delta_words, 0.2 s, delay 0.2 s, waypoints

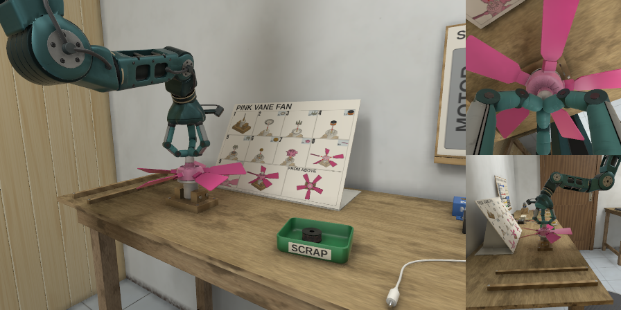R -117 130 756, 1 100 2, -7 2 -100, 1, tips 0 -10 130, 7 4 129, -8 4 129. Base. Camera 1035, 0 16 99, 100 3 0

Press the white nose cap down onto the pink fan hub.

R up 40 near 10 tipnear 1 ccw 1 tipleft 1 open 46t500477508i522513509m479512508 B500500500
